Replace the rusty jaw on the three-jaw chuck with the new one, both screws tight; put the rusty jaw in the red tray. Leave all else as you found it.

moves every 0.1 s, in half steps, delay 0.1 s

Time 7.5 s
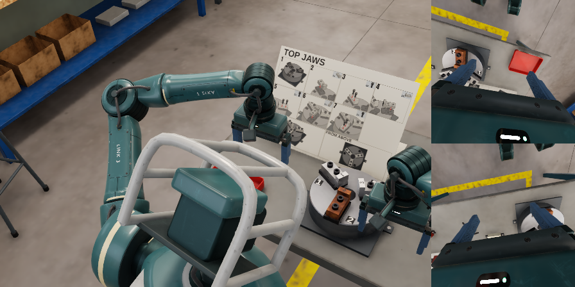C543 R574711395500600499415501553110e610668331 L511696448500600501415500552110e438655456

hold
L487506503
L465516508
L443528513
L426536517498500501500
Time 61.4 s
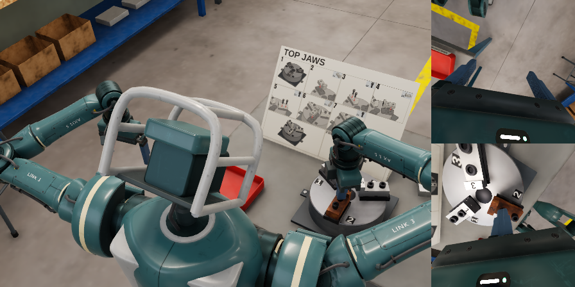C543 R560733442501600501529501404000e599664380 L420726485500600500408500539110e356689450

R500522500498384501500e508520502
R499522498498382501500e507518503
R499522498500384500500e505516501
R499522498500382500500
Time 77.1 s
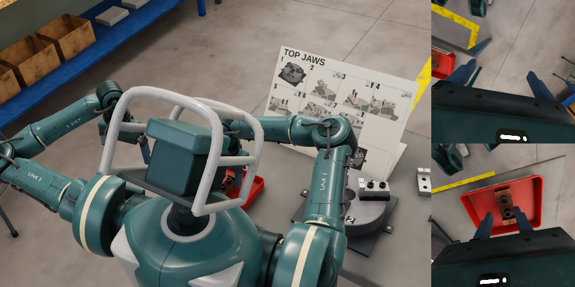C543 R493747478499600500420499560046e555672436 L420726486500600500408500539110e356689450

R565422484498524501500
R578438483499536498500
R590460478499548498500
R598480476498558501500
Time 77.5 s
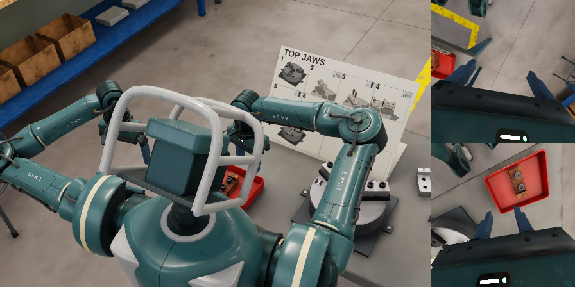C543 R509732474500600500436500577046e568664426 L420726486500600500408500539110e356689450

R603492477498566501500
R603498477500568500500e559488439
R602500476499566498500e553488437
R604500475499568498500e552494436
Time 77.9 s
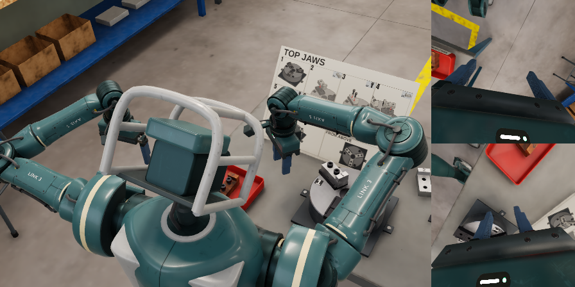C543 R531730469499600501481499598046e583661412 L420726486500600500408500539110e356689450

R604500475500568500500e548500436
R603500477500566500500e543504436
R603500477499566498500e537506438
R602500476499568498500e532508441
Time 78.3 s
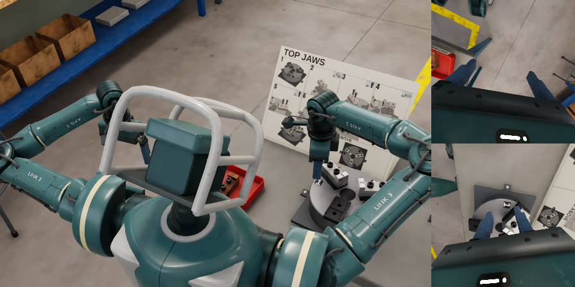C543 R554730463499600501532500595046e592662398 L420726486500600500408500539110e356689450

R604500475500568500500e529510440
R604500475500568500500e526510442
R602500476500566500500
R604500475500566500500e523526453
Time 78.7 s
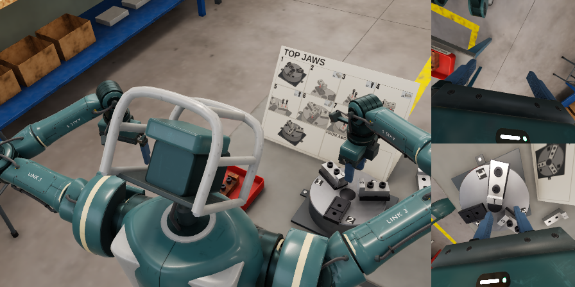C543 R576730458500600501576500565046e598665385 L420726486500600500408500539110e356689450

R604500475499566498500e520530460
R601502478497566499500
R601506486500564500500e513528478
R598516504500556500500e508528502
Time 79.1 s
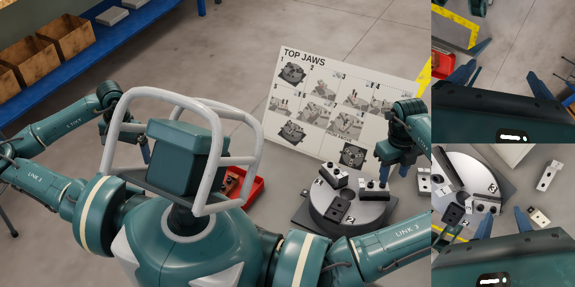C543 R599730453500600500598500520046e602671377 L420726486500600500408500539110e356689450

R593528523499548498500e499516533
R580538547499534498500
R564542564502522499500
R549548566502514499500
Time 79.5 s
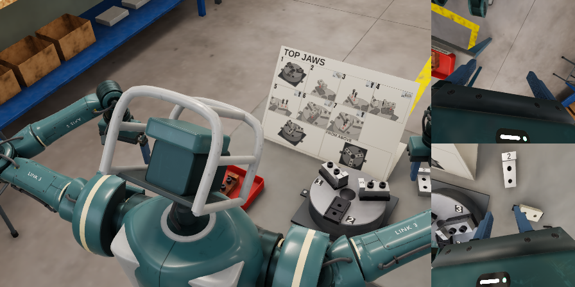C543 R619737459500600500599500487046e601676390 L420726486500600500408500539110e356689450

R535548561501508497500
R517540548501504497500
R504528533
R499516517
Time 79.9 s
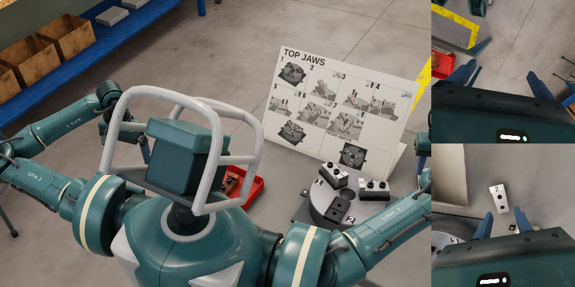C543 R626747471500600500598500480046e596682403 L420726486500600500408500539110e356689450

hold
hold
hold
hold
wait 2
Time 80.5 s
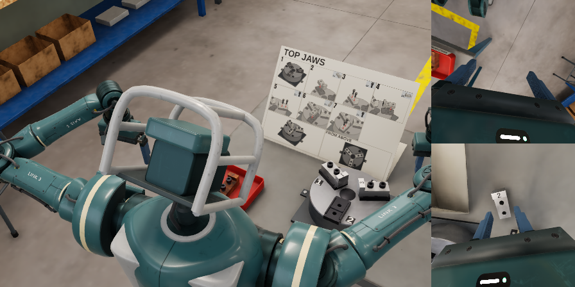C543 R625748472501600500598500480046e596682404 L420726486500600500408500539110e356689450

R500518504
R500538507
R498548508499500503500
R499544503
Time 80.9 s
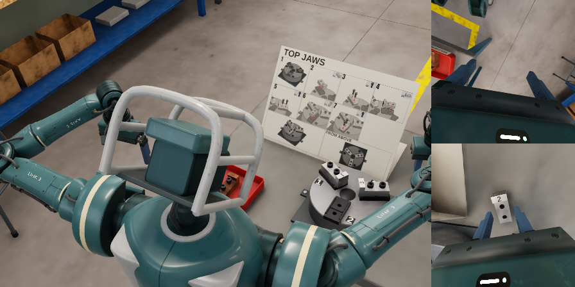C543 R625754473500600500598500480046e595686406 L420726486500600500408500539110e356689450

R500534500
R500524500
R498514501
R500504500
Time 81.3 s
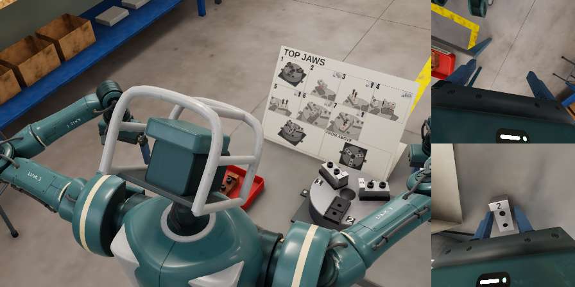C543 R625760473499600500598501480046e595689407 L420726486500600500408500539110e356689450

hold
R500500500500500500460
R500500500500500500460
R500500500500500500460
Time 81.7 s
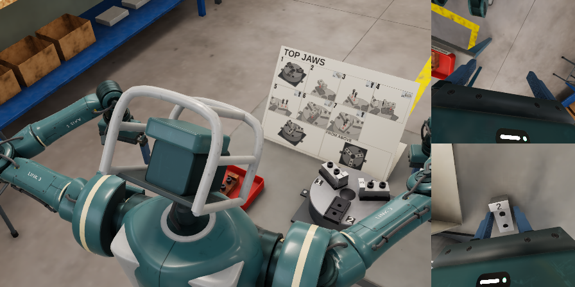C543 R625760473499600500598501480035e595689407 L420726486500600500408500539110e356689450

R500500500500500500465
hold
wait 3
R499472498499502498500
R495440496501504497500
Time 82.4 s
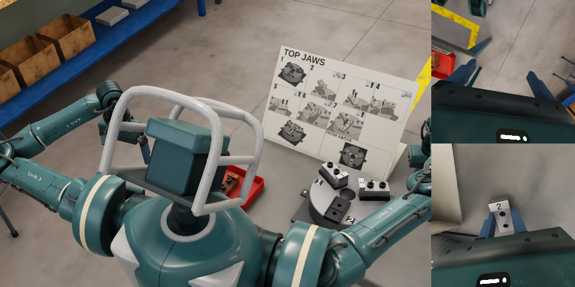C543 R625760473500600500598500480032e595688406 L420726486500600500408500539110e356689450

R489410490502508499500
R482396483500512500500e508442467
R477396474500512500500e508440460
R469402468500514500500e509446450
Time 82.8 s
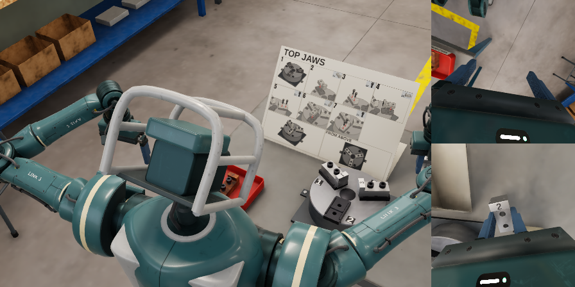C543 R623741470501600500596499473032e597676399 L420726486500600500408500539110e356689450

R454428451501516502500e517460431
R436460436499514503500e520472420
R419484437498514501500
R409494445498514501500
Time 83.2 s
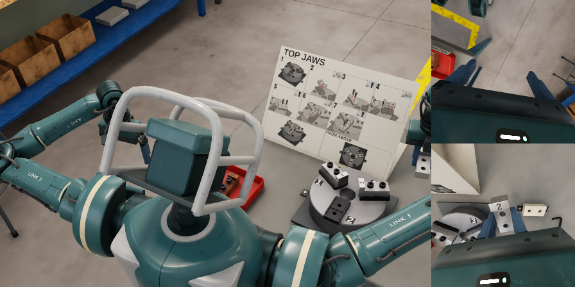C543 R611728459501600500593500463032e601670382 L420726486500600500408500539110e356689450

R401498457498514501500
R398498466501514502500
R395498473501512502500
R393498474498512501500e495484499
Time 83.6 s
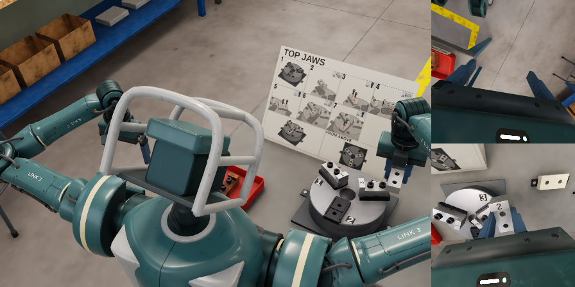C543 R589728450501600501589500454032e602669375 L420726486500600500408500539110e356689450

R395500473498514501500e491478505
R397502473501514502500e492480510
R411508477501510502500e491484517
R428518481498508501500
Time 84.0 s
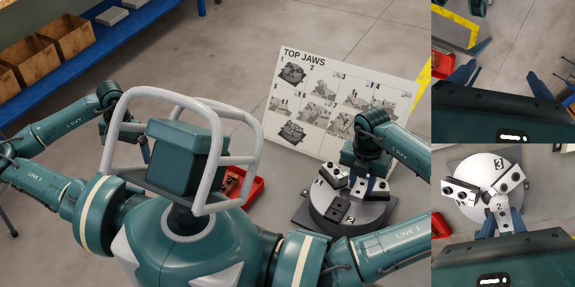C543 R567729443501600501584500445032e600665377 L420726486500600500408500539110e356689450

R457526491
R482528497
R495516499501502502500
hold
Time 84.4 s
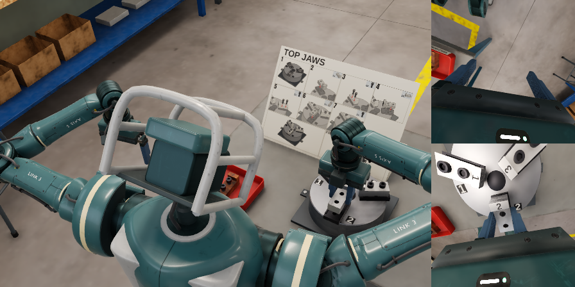C543 R559735441500600500582499443032e600665380 L420726486500600500408500539110e356689450

R500496500500500500500
hold
hold
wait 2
R499510503
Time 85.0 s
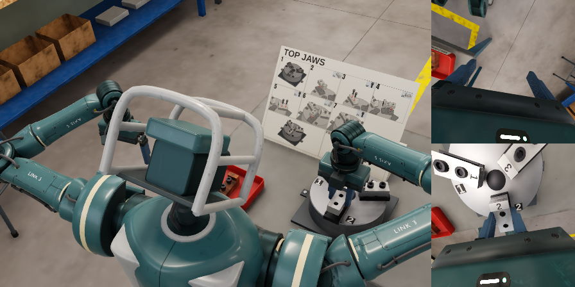C543 R559735441500600500582500442032e600665380 L420726486500600500408500539110e356689450

R500522504
R501520502
R500514500
R500510500
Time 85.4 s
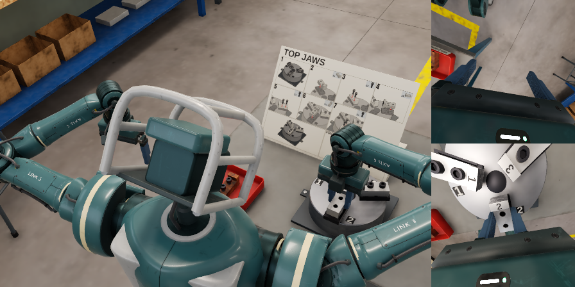C543 R559739442500600500582500442032e600667382 L420726486500600500408500539110e356689450

R500508500
hold
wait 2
R500504500500500500510
R500502500
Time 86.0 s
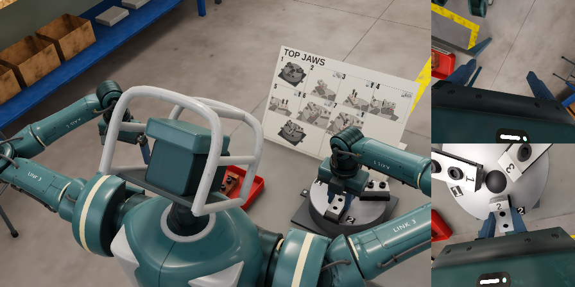C543 R559740442500600500582500442032e600667382 L420726486500600500408500539110e356689450

R500500500
hold
hold
hold
R500476500
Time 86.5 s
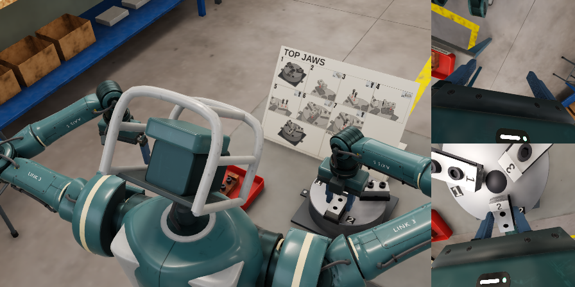C543 R559740442500600500582500442042e600667382 L420726486500600500408500539110e356689450

R493454504500500500484
R466458518e481468523
R436474534500498500500e467462557
R419486544e458466577
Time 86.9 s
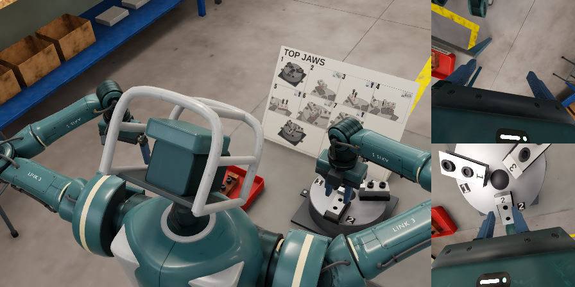C543 R554732444500600500582500442028e596661387 L420726486500600500408500539110e356689450

R411496547
R410498548
R410498548
R410498548
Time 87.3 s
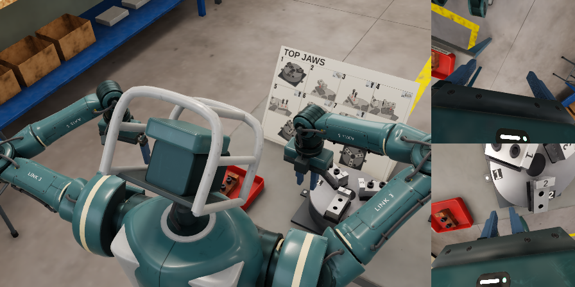C543 R535731455501600500582499443026e584656406 L420726486500600500408500539110e356689450

R411500547
R411498547e429494564
R411498547e426496559
R411498547e424502556
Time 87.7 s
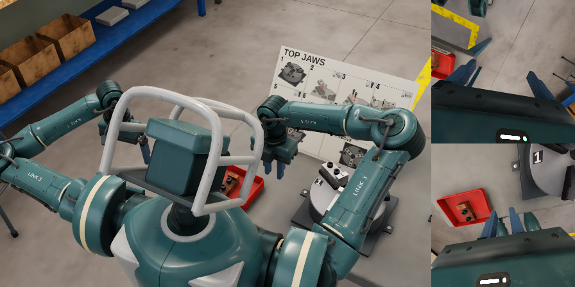C543 R515730465501600500582499443026e568655421 L420726486500600500408500539110e356689450

R413502546501498502500
R415510545
R421522543
R438544533
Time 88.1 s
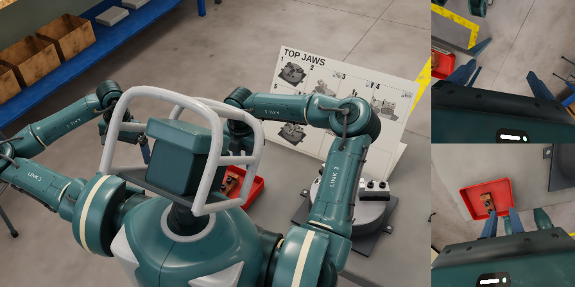C543 R496732476501600500583499443026e551659432 L420726486500600500408500539110e356689450

R461560521
R484554512
R494538506
R498520501
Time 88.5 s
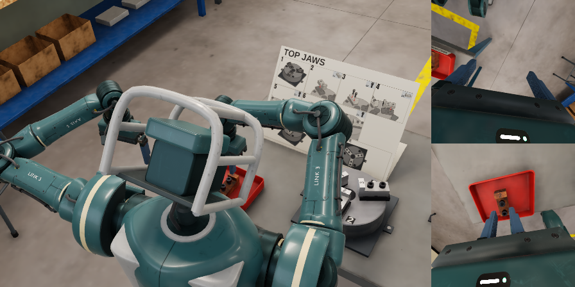C543 R489743480500600500582499443026e545666437 L420726486500600500408500539110e356689450

hold
hold
hold
hold
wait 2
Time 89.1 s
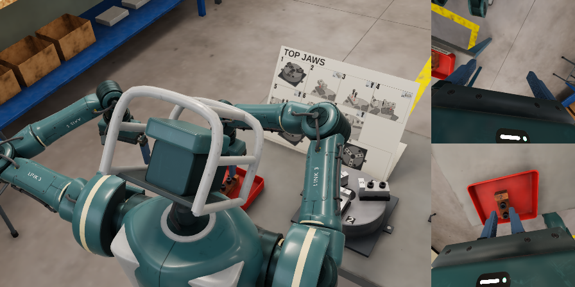C543 R488744480500600500583500444026e545666437 L420726486500600500408500539110e356689450

R503516501500502500500
R504530502
R503534501500502500500
R503528501
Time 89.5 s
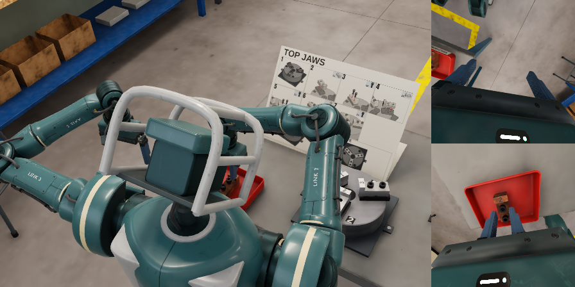C543 R489750480500600500582500442026e545668438 L420726486500600500408500539110e356689450

R500522500
R500518500
R500512500
hold
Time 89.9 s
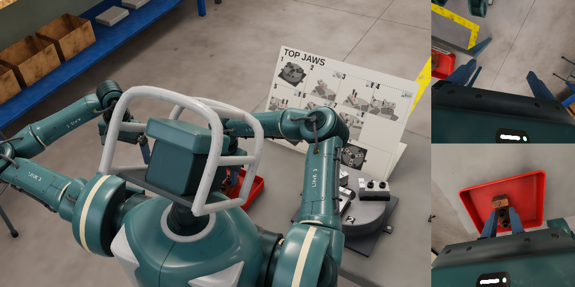C543 R489754480500600500582500442026e545671439 L420726486500600500408500539110e356689450

hold
R500500500500500500474
hold
hold
hold
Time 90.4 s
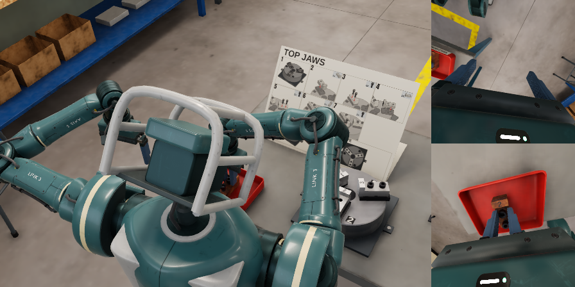C543 R489754480500600500582500442016e545671439 L420726486500600500408500539110e356689450

hold
hold
R500472500
R503440498
R515418491
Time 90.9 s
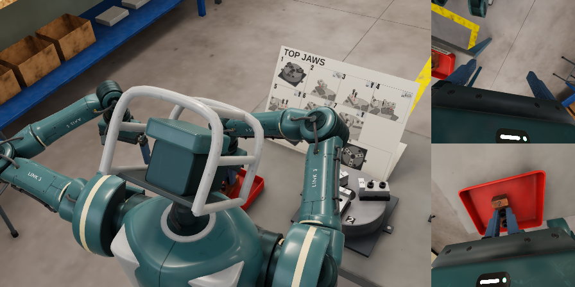C543 R489749480500600500582500442015e546667437 L420726486500600500408500539110e356689450

R532408483498500501500
R545410478
R555418471
R569436463e559458448
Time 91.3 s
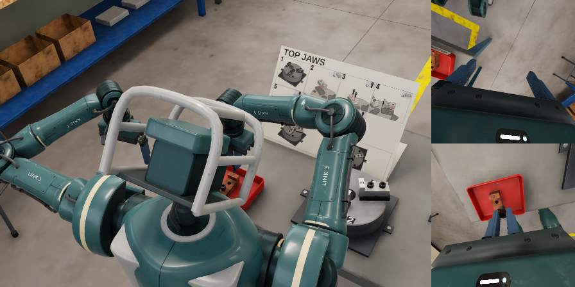C543 R497730476500600500582500442015e556657429 L420726486500600500408500539110e356689450

R582454457
R589472453
R593488453
R597494451
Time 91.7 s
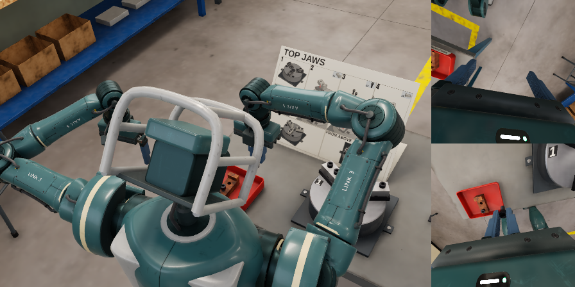C543 R515721466499600500582501442015e573652415 L420726486500600500408500539110e356689450

R594494450499500498500
R597492451
R597494451
R597494451e556516415
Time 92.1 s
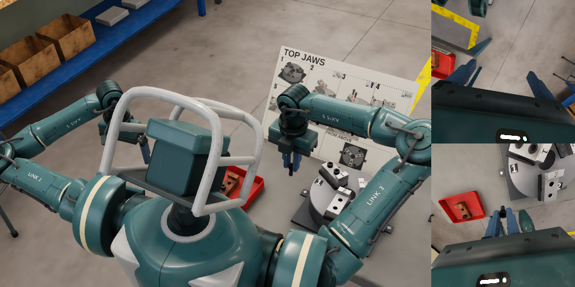C543 R536719455500600500582501442015e588655398 L420726486500600500408500539110e356689450

R594494450
R587498454
R572506464
R545516478
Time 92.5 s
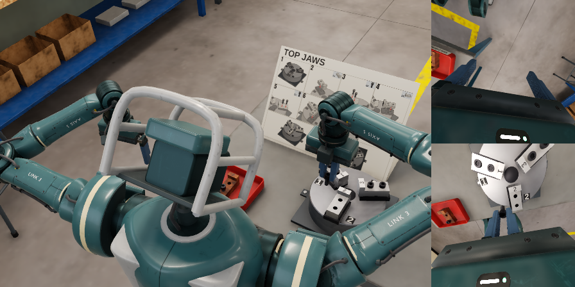C543 R555719445499600500582501442015e598661381 L420726486500600500408500539110e356689450

R520522490
R506516499
R500506500
hold
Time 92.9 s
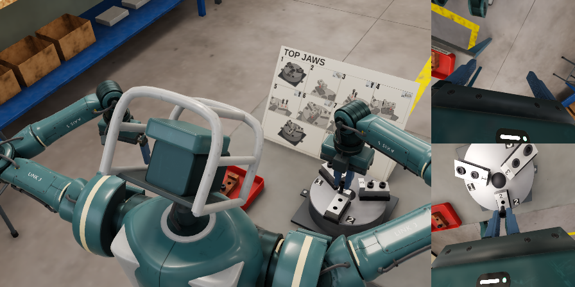C543 R560722443500600500582500443015e599663379 L420726486500600500408500539110e356689450

hold
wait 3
R500502500
R501508502
R503510501
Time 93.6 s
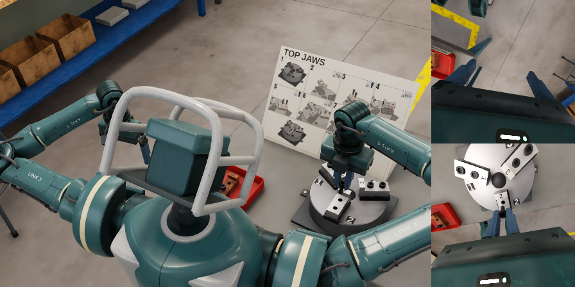C543 R560722443500600500582500442015e599664379 L420726486500600500408500539110e356689450

R502510499
R500512500
R501512502
R502512499501500497500
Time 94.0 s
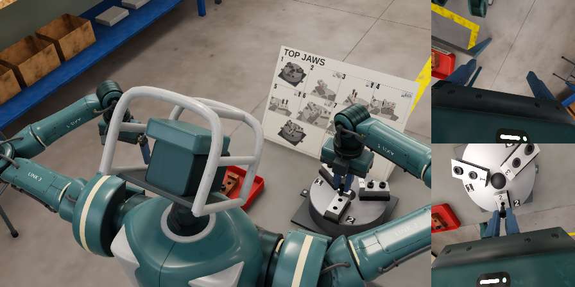C543 R560725443500600500582500442015e599665379 L420726486500600500408500539110e356689450

R502510499
R500510500500500500500
R500512500
R500512500
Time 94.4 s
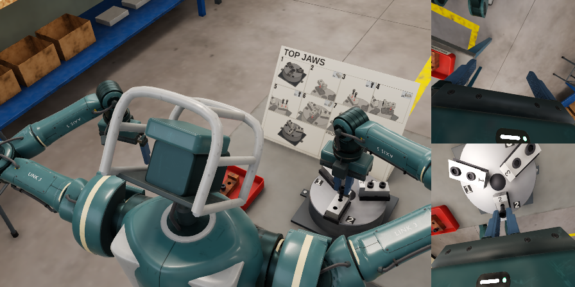C543 R560727443500600500582500442015e600665380 L420726486500600500408500539110e356689450

R500510500
R500510500
R500512500e500498500
R500512500e498496501
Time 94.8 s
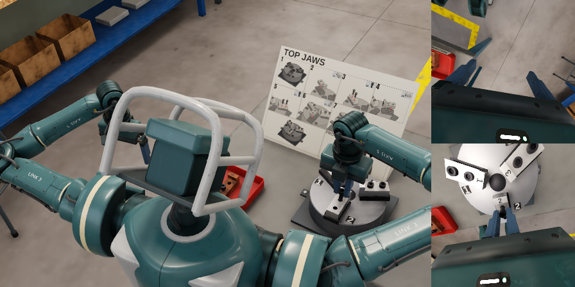C543 R560730443500600500582500442015e600666380 L420726486500600500408500539110e356689450

R500510500
R500510500
R500510500
R500512500
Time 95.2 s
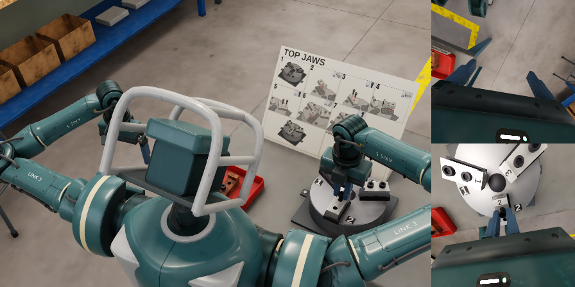C543 R560732443500600500582500442015e600666380 L420726486500600500408500539110e356689450

R500512500500500500510
R501506502500500500508
hold
hold
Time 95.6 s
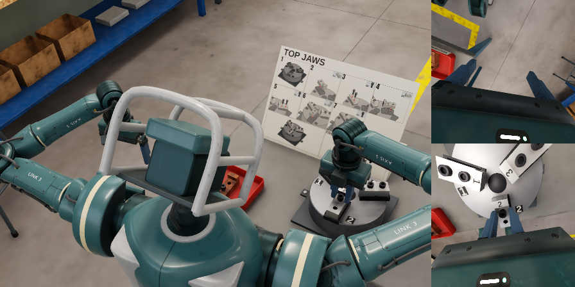C543 R560734443500600500582500442023e600667381 L420726486500600500408500539110e356689450

hold
hold
R489484505
R470470511500500500503
R438478526
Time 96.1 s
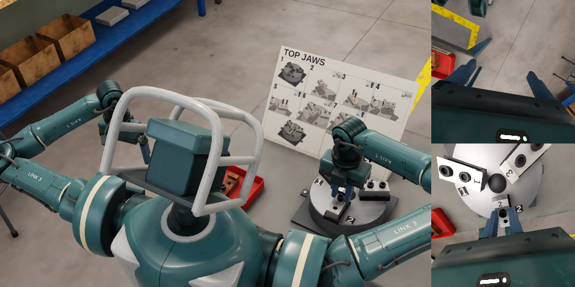C543 R558732443500600500582500442024e599665383 L420726486500600500408500539110e356689450

R410494536
R397500542e449468589
R397500542e441470587
R397500542501500502500e436478583
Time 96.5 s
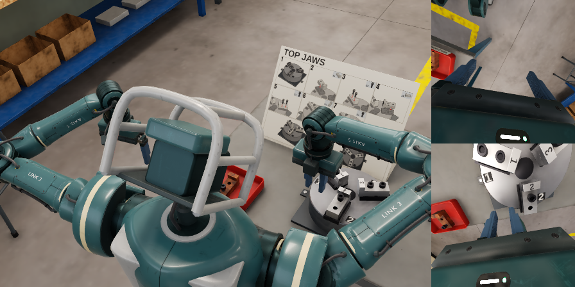C543 R539730451501600500582499442026e588658402 L420726486500600500408500539110e356689450

R397500542
R398500541
R397500542
R399500542
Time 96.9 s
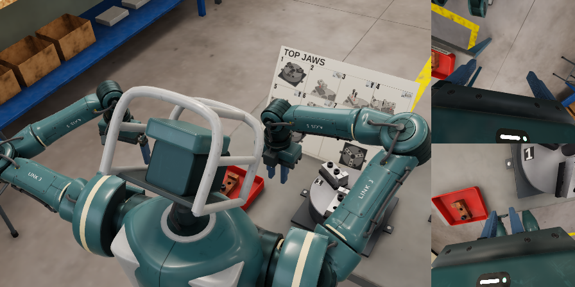C543 R517730461501600500582499442026e572656419 L420726486500600500408500539110e356689450

R398502541
R402506538
R404516539
R424542532
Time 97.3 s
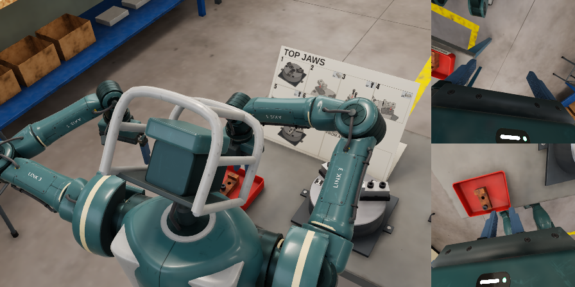C543 R494731470501600500582499442026e552659431 L420726486500600500408500539110e356689450

R450562521
R477560512
R493544504
R499522503
